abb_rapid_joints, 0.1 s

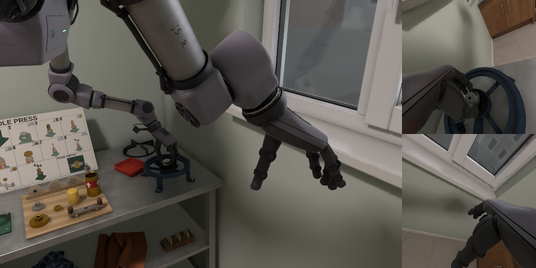R joints -46 118 119 14 -26 106, 487 -386 411, 0 0 -100, 100 0 0, 96, tips 15 -12 123, 26 105 124, 5 106 125, -16 106 122, -40 102 103. L joints -16 28 90 56 -47 -52, 340 382 88, -1 2 -100, -79 61 2, 35, tips 15 -22 124, 23 -72 125, 5 -72 126, -11 -40 66, -27 -38 59. Torso joints 722. Base. Camera 253 -793 674, 19 91 -37, 98 -21 -1
T_ROB_R: MoveAbsJ [-46.1,118.3,118.8,13.9,-26.2,106.0], vmax, fine, tool0;
T_ROB_R: g_MoveTo 96.0;
T_ROB_R: Set_thumb [15.0,-12.1,123.1];
T_ROB_R: Set_index [25.9,105.4,124.4];
T_ROB_R: Set_middle [5.0,106.3,125.3];
T_ROB_R: Set_ring [-16.1,106.2,121.7];
T_ROB_R: Set_little [-39.7,102.0,103.2];
T_ROB_L: MoveAbsJ [-16.0,28.0,90.1,56.5,-47.3,-52.1], vmax, fine, tool0;
T_ROB_L: g_MoveTo 35.4;
T_ROB_L: Set_thumb [14.5,-21.7,124.1];
T_ROB_L: Set_index [22.8,-72.2,124.8];
T_ROB_L: Set_middle [5.0,-72.2,125.6];
T_ROB_L: Set_ring [-11.3,-40.3,65.9];
T_ROB_L: Set_little [-27.1,-37.7,59.5];
Set_torso [722.3];
Set_base [0.0,0.0,0.0];

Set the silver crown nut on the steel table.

T_ROB_R: MoveAbsJ [-46.0,118.2,118.9,14.0,-26.2,105.7], vmax, fine, tool0;
T_ROB_L: MoveAbsJ [-6.2,29.9,80.4,68.9,-68.0,-84.6], vmax, fine, tool0;
T_ROB_L: g_MoveTo 35.1;
T_ROB_L: Set_thumb [14.6,-21.6,124.1];
T_ROB_L: Set_index [22.6,-72.3,124.8];
T_ROB_L: Set_ring [-11.4,-40.3,66.0];
T_ROB_L: Set_little [-27.2,-37.6,59.3];
Set_base [0.2,0.1,0.0];
